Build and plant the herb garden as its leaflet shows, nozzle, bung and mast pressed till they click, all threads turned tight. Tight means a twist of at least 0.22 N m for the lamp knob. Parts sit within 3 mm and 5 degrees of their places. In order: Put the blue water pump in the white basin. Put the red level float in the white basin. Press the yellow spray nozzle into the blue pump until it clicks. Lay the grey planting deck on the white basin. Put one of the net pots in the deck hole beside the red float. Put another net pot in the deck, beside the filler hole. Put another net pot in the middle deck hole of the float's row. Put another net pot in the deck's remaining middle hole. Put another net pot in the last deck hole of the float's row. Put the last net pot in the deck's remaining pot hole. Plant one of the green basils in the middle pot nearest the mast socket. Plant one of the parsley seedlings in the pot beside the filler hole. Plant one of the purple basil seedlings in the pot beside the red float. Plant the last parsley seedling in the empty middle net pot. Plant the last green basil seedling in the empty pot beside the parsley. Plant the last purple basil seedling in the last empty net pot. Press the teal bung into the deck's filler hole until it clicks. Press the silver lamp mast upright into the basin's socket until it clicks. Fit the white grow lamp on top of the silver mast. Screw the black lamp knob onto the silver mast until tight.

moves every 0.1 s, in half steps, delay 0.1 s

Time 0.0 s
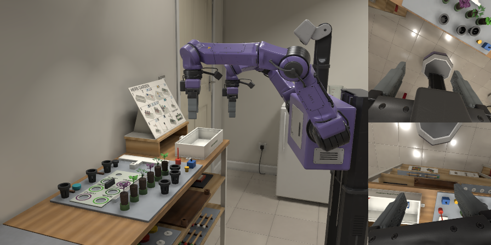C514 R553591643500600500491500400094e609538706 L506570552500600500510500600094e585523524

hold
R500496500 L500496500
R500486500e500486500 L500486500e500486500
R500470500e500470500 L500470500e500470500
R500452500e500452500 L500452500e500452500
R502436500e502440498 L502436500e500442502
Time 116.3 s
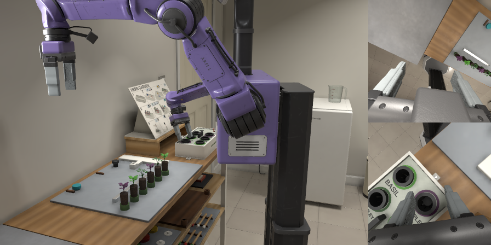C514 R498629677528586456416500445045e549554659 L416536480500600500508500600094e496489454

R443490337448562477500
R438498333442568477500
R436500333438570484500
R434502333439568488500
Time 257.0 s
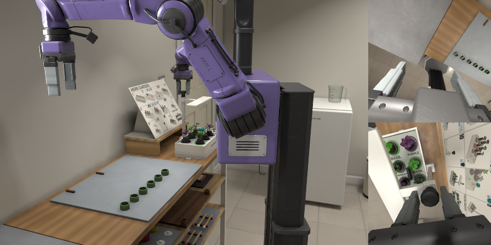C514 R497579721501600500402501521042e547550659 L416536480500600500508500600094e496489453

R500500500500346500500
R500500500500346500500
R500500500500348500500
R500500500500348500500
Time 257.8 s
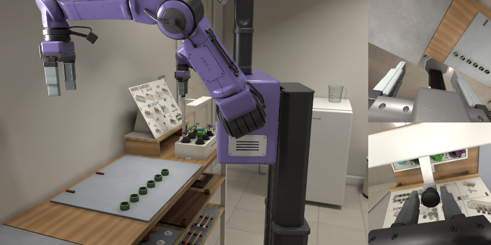C514 R497579721500600501480501402042e548550659 L416536480500600500508500600094e496489453

R500498498500346500500
R500498498500348500500
R500500498500348500500
R498500500500348500500
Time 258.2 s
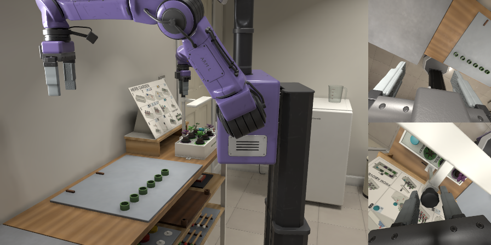C514 R497579721499600500556501417042e548551659 L416537480500600500508500600094e496489453

R500500500500346500500
R500500500500346500500
R500498498500346502500
R500500498500348502500
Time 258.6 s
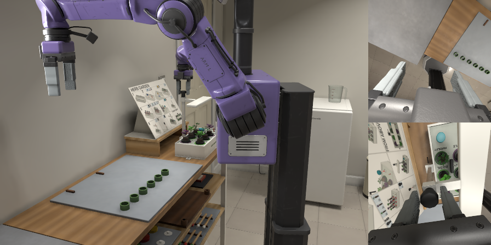C514 R497579721499600499598501483042e547551659 L416537480500600500508500600094e496489453

R500500498500348502500
R500500500500348500500
R500500500500350500500
R500498500500382500500
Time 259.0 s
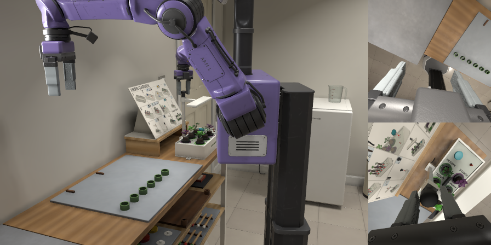C514 R497579721499600499582501558042e547551659 L416536480500600500508500600094e496489453

R502500500500426500500
R502500500
hold
hold
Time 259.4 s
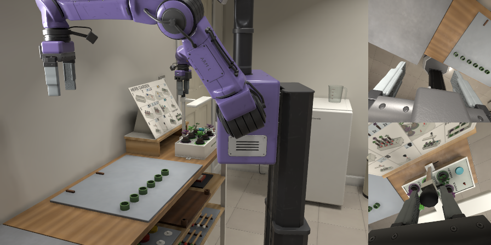C514 R497579721500600499559501580042e546550659 L416536480500600500508500600094e496489453

hold
R500500500500500500487
hold
hold
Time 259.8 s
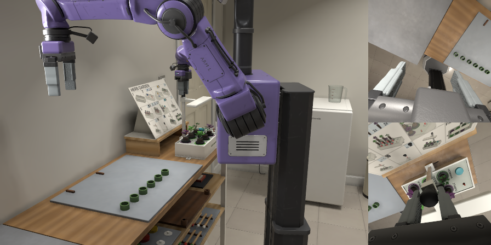C514 R497579721500600499559501581032e546551659 L416537479500600500508500600094e496489453

hold
R500500500500502500500
R500500500500536500496
R500500500500578500500
R500500500500618500500
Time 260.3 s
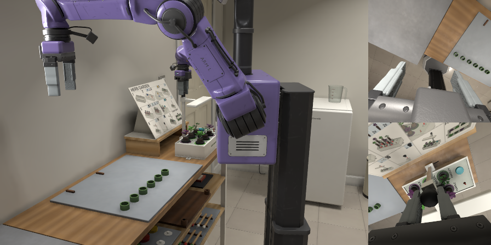C514 R497579721500600499569501572032e546551659 L416537479500600500508500600094e496489453

R500500502500640500500
R500500502500648500500
R500500502500652500500
R502500502500652500500
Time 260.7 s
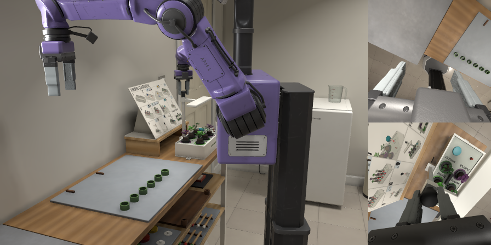C514 R497579721499600499600501507032e547551659 L416537479500600500508500600094e496489453

R502500502500654500500
R502500502500652500500
R502500502500654500500
R502500502500652500500
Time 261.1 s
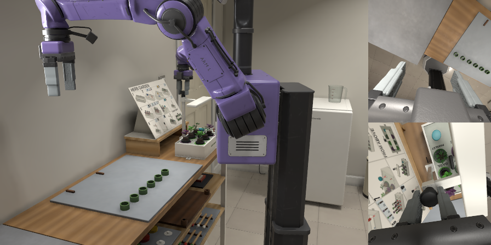C514 R497579721498600500575501434032e548551659 L416537479500600500508500600094e496489453

R502500502500654500500
R502500502500652500500
R502500502500654498500
R502500502500652498500
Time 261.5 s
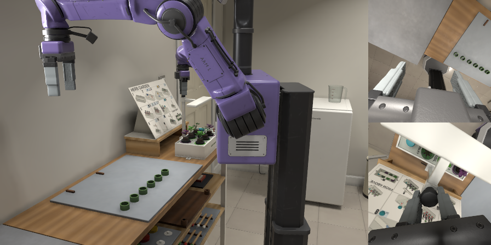C514 R497579721499600501506501400032e548551659 L416537479500600500508500600094e496489453

R502500502500652498500
R502500502500652500500
R502500502500654500500
R502500500500654500500
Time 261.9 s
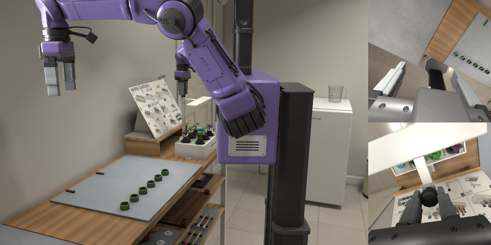C514 R497579721500600501433501426032e548550659 L416537479500600500508500600094e496489453

R504500500500654500500
R504500500500652500500
R502500500500652500500
R502500500500652500500
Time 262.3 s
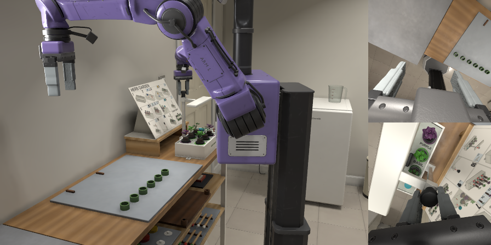C514 R497579721501600501401501486032e547550659 L416537480500600500508500600094e496489453

R502500500500654500500
R502500500500654500500
R502500500500650500500
R502500500500618500500
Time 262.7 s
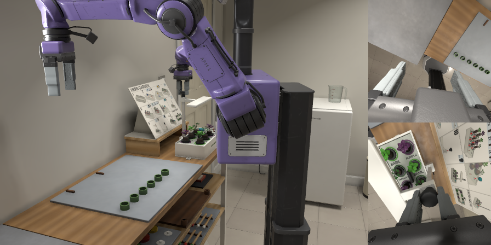C514 R497579721501600499427501568032e547550659 L416537480500600500508500600094e496489453

hold
hold
R502498500500512500500
hold
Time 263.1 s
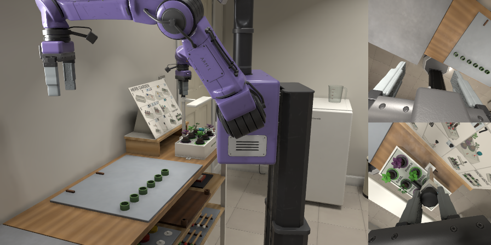C514 R497579721501600499451501587032e547550659 L416537480500600500508500600094e496489453

hold
hold
R502498500500500500510
hold
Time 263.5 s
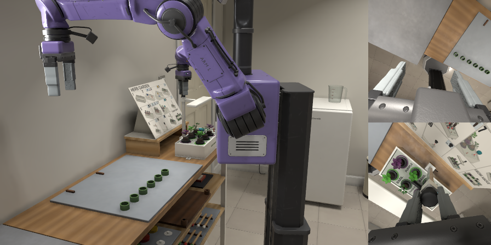C514 R497579721501600499452501588042e547550659 L416537480500600500508500600094e496489453

R500500500500498500500
R500500500500464500500
R498500500500422500500
R500500500500382500500
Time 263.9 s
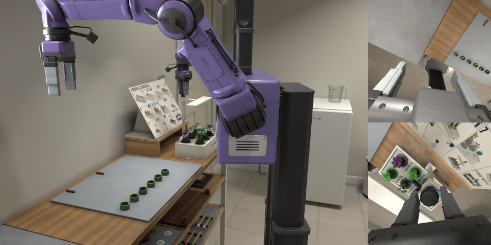C514 R497579721501600499441501581042e547550659 L416536480500600500508500600094e496489453

R500500500500360500500
R502500500500350500500
R500500500500348500500
R500500500500346500500
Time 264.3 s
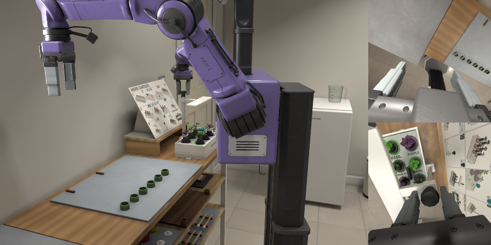C514 R497579721501600500402501520042e547550659 L416536480500600500508500600094e496489453

R500500500500346500500
R500500500500346500500
R500498500500348500500
R500498500500348500500
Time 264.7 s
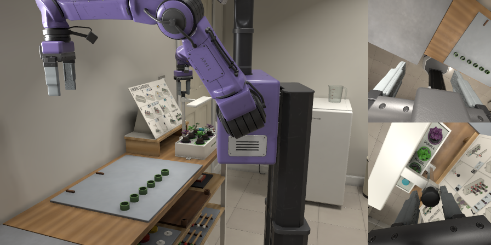C514 R497579721500600501417501444042e547551659 L416537480500600500508500600094e496489453

R500498500500348500500
R500500500500346500500
R498500498500346500500
R498500498500346500500
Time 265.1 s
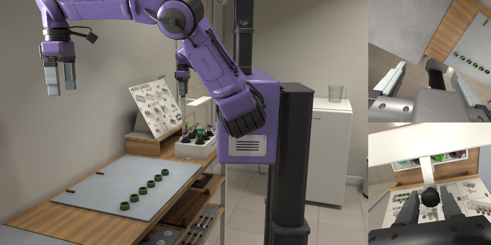C514 R497579721500600501482501402042e548551659 L416537480500600500508500600094e496489453

R500500498500346500500
R500500500500346500500
R500500500500346500500
R500500500500348500500
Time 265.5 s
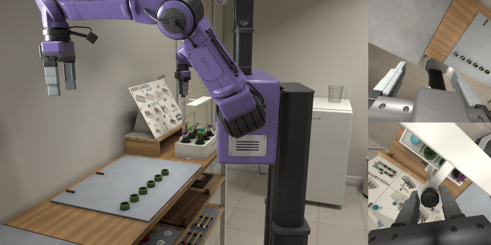C514 R497579721499600500558501418042e547551659 L416536480500600500508500600094e496489453

R500498500500348502500
R500498498500348502500
R500500498500346502500
R500500498500346500500
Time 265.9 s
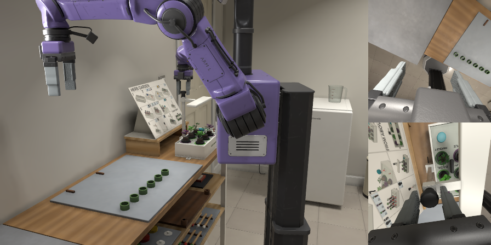C514 R497579721499600499599501484042e547551659 L416536480500600500508500600094e496489453

R500500500500346500500
R500498500500346500500
R500500500500350500500
R502500500500382500500
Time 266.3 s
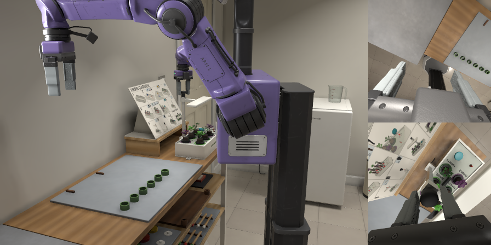C514 R497579721500600499580501559042e546551659 L416537480500600500508500600094e496489453

R502500500500426500500
hold
hold
hold
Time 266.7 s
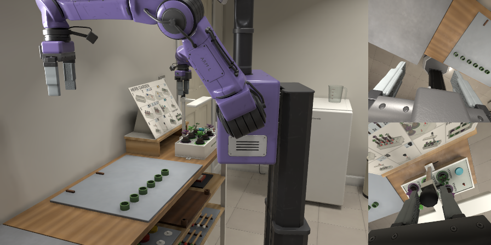C514 R497579721500600499558501582042e546551659 L416536480500600500508500600094e496489453

hold
R500500500500500502487
hold
hold
hold
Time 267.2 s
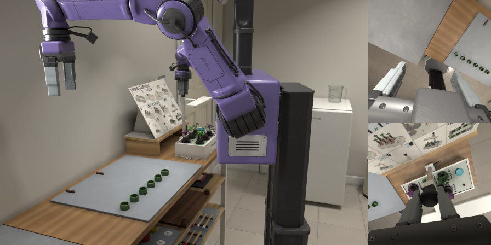C514 R497579721500600499557501582032e546551659 L416537479500600500508500600094e496489453

R502500500500504500500
R500500500500536500496
R500500500500580500500
R500500500500618500500
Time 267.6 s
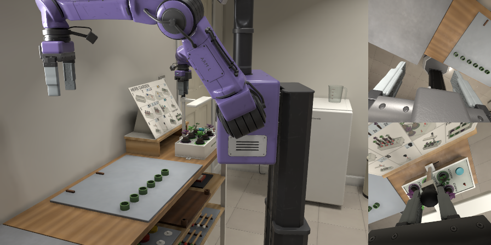C514 R497579721499600499568501574032e546551659 L416537479500600500508500600094e496489453

R500500500500640500500
R500500502500648500500
R500500502500652500500
R502500502500654500500
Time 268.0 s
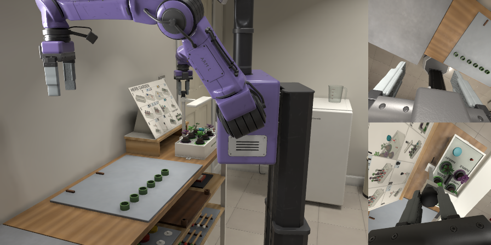C514 R497579721499600499598501519032e547551659 L416537479500600500508500600094e496489453

R502500502500654500500
R502500502500654500500
R502500502500652500500
R502500502500652500500
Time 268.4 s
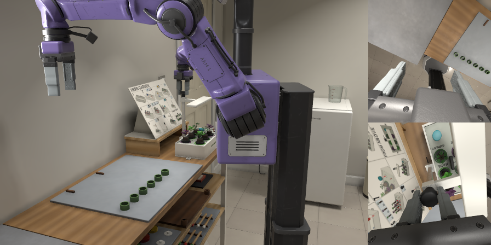C514 R497579721499600500582501443032e547551659 L416537479500600500508500600094e496489453

R502500502500654500500
R502500502500654500500
R502500502500654500500
R502500502500654500500
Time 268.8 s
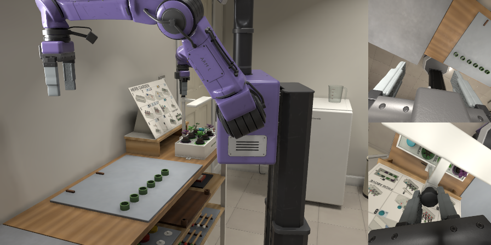C514 R497579721499600501507501400032e548551659 L416537479500600500508500600094e496489453

R502500502500654500500
R502500502500654500500
R502500502500654500500
R502500500500652500500
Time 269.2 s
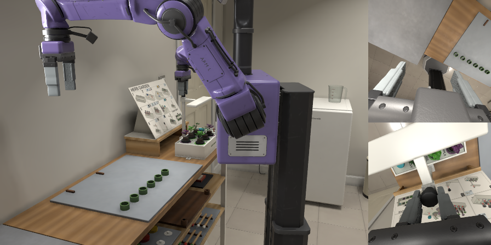C514 R497579721500600501434501425032e548551659 L416537479500600500508500600094e496489453

R502500500500652500500
R502500500500652500500
R502500500500654500500
R502500500500654500500
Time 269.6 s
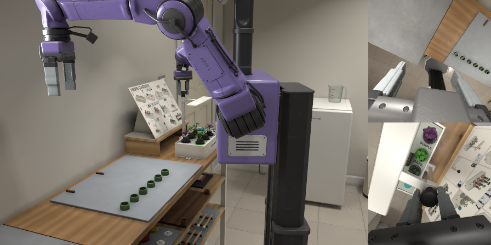C514 R497579721501600501400501495032e547550659 L416537480500600500508500600094e496489453

R502500500500654500500
R502500500500654500500
R502500500500650500500
R502500500500618500500
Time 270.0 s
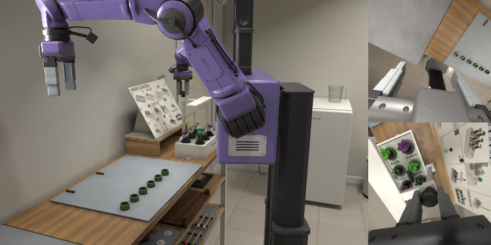C514 R497579721501600500426501568032e547550659 L416537480500600500508500600094e496489453

R502500500500574500500
hold
hold
hold
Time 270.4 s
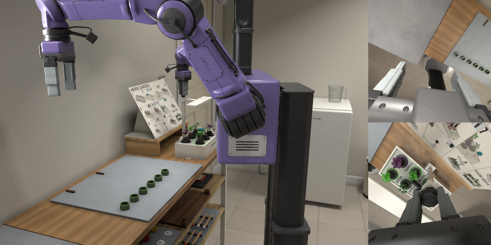C514 R497579721501600499451501587032e547550659 L416537480500600500508500600094e496489453

hold
R502500500500500500510
hold
hold
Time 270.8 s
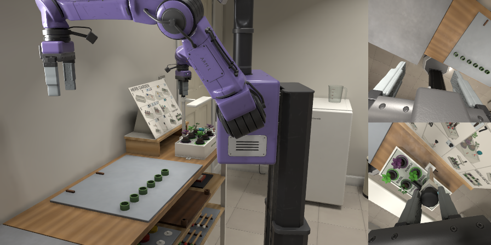C514 R497579721501600499452501588042e547550659 L416537480500600500508500600094e496489453

hold
R500498500500498500500
R500498500500466500500
R500498500500422500500
R500500500500382500500
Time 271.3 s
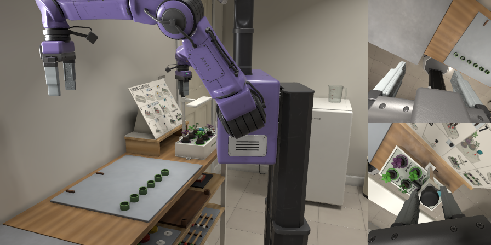C514 R497579721501600499446501584042e547550659 L416537480500600500508500600094e496489453

R500500500500358500500
R500500500500350500500
R500500500500346500500
R500500500500346500500
